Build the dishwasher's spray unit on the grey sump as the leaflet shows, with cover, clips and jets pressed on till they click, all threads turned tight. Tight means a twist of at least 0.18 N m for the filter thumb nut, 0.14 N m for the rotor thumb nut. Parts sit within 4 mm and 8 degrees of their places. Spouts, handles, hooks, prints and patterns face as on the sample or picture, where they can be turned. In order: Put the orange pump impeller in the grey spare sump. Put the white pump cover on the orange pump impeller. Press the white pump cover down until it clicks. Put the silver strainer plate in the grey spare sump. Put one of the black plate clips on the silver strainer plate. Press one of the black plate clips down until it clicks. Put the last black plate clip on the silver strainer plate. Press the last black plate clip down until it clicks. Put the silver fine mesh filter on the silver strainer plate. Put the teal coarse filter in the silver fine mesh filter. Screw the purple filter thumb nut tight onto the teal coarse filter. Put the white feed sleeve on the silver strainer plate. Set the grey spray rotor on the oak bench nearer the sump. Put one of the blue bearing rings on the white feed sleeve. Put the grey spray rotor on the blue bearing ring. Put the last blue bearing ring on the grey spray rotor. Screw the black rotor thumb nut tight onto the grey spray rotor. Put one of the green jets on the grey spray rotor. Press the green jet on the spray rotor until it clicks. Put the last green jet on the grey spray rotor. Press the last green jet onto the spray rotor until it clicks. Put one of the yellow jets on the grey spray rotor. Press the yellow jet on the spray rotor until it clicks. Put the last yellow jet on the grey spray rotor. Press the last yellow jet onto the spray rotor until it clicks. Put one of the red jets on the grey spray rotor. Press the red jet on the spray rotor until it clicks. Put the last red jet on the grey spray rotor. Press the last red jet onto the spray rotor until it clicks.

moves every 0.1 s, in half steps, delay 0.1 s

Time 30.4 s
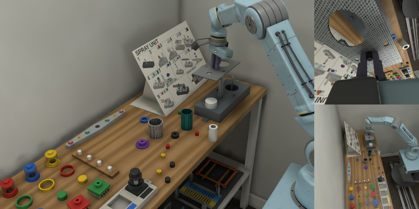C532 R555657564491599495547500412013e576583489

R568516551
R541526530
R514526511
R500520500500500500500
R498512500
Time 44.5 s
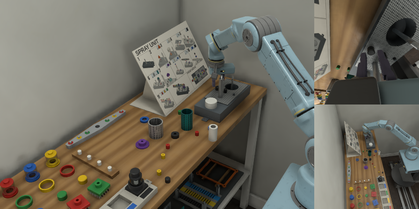C532 R555687576500600500600500502024e577601505

hold
R500500500
hold
R500502500
R500512500
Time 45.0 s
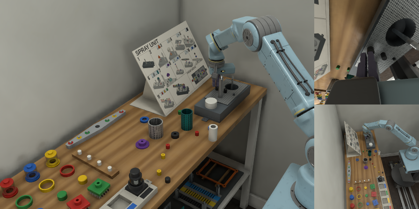C532 R555688576500600500600500502004e577601505

R500524500
R500528500
R500534500
R500536500
hold
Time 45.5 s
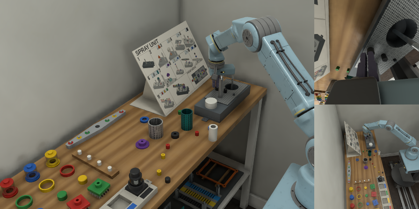C532 R555689576500600501600500502004e577602506

hold
R500526498
R500518498
R500506498
R500496498
R500484498
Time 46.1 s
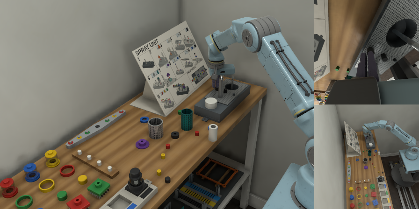C532 R555688576501600500600499502004e577601505

R500470500e511484496
R500452502
R500434500
R499416496
R494408489500500500524
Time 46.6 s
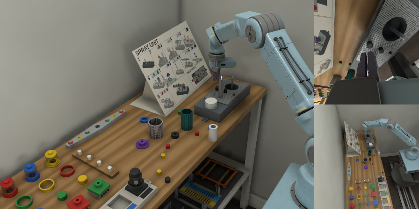C532 R555676576500600500600500502004e579595502

R482428462
R469456434
R462486416
R459508409500500502500
R457520409
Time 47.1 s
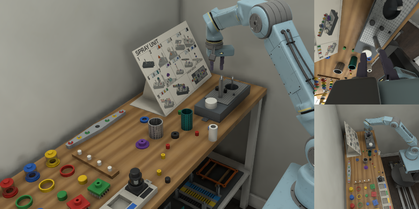C532 R547663559500600500600500502028e577582488

R458520407
R458520407
R457520409
R457520409
R457520409
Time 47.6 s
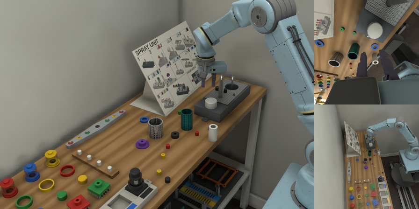C532 R536668536500600500600500502028e573574474

R459518409
R459518409
R457518409
R455520409
R457520409
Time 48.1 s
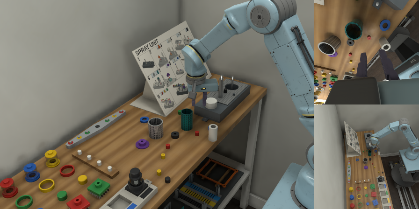C532 R525673511500600500600500502028e568570462

R458520407
R457518409
R457518409
R456520407
R457520409
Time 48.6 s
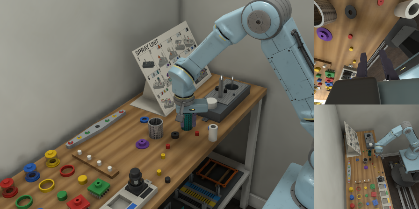C532 R513678485500600500600500502028e561570451

R458520407
R457518409
R457520411500500502500
R459528413
R468546431
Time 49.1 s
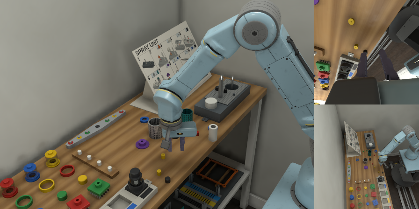C532 R501684461500600500600500502028e553573440

R476560451
R488554476
R495538491
R500520500
hold
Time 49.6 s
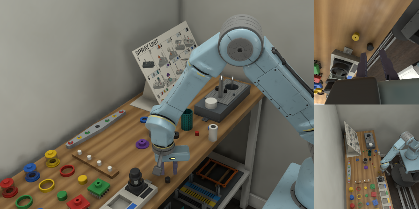C532 R497697451500600500600500502028e544579437

hold
R500500500
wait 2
R498510500
R498522500
R498526500
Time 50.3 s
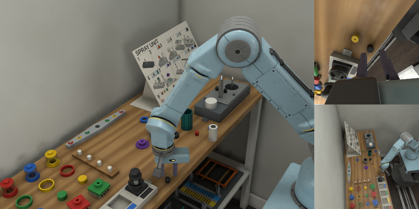C532 R497699451500600500600500502028e542581438

R500524500
R500522502
R500520502e490514510
R500510500
R500504500
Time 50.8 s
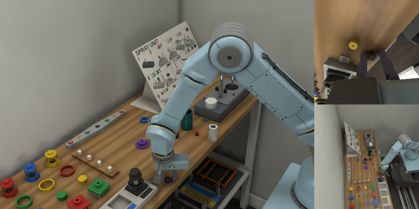C532 R497704452500600500600500502027e540584439

R500504500500500500473
hold
hold
hold
hold
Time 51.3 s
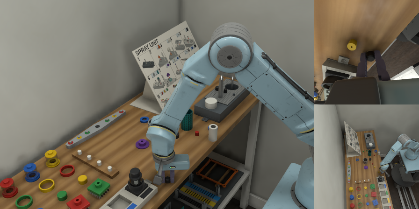C532 R497704452500600500600500502017e540584439

hold
hold
hold
R501480504
R508456514
R529450542
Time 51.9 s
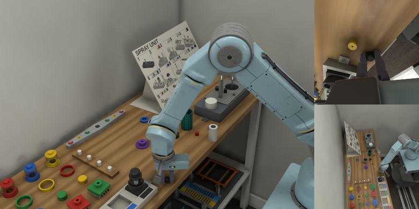C532 R497701452500600500600500502017e543581440

R547462569
R556472587
R561476590
R561480590
R560482588
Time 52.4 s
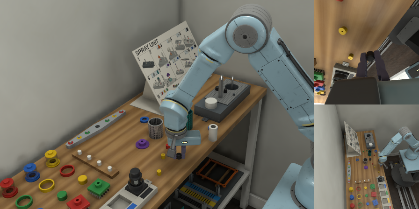C532 R511692473500600500600500502017e555574452

R560482588
R561482590
R559482590
R559482590
R559482590
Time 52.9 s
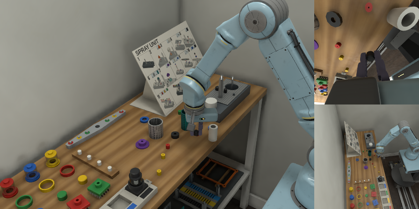C532 R527687497500600500600500502017e567571464

R559482590
R560482588
R561482590502500498500e539504542
R561482590
R559482590
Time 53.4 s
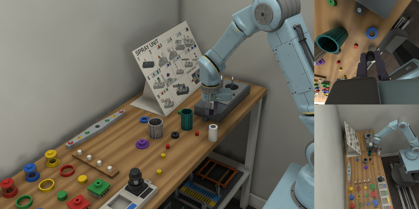C532 R543682522500600501600500502017e577572475

R557480589
R559480590
R560482588
R561482590500502500500
R559488590
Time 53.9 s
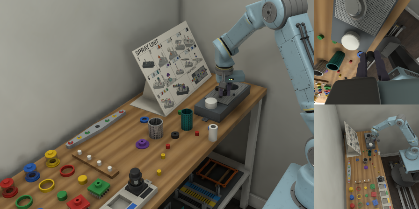C532 R560677546500600501600500502017e586577486

R556498585
R543532565
R527562541
R513560521
R503538507
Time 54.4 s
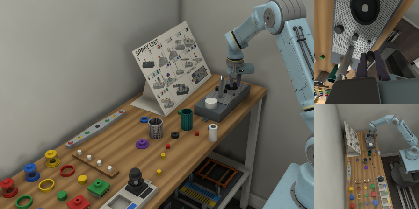C532 R571685564499600500600501501017e589587498

R500520500
R498512500
R500506500
hold
hold
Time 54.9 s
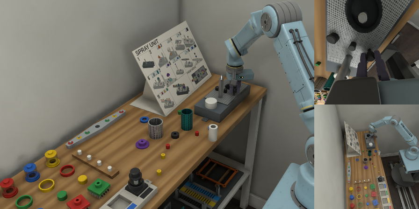C532 R571689564499600501600501501017e588588500

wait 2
R498506500
R496514499
R498518502
R500516502
hold
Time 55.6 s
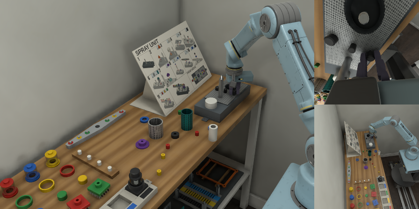C532 R571692564499600500600501501017e588590501

hold
R500504500500500500510
R500504500500500500507
hold
hold
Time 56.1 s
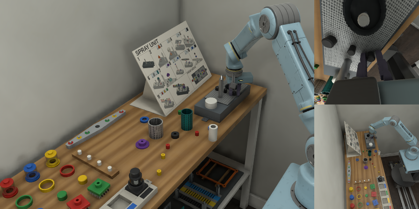C532 R571692564499600501600501501024e588590501

R500498500
R498490500
R496480499
R498476500
R500478498
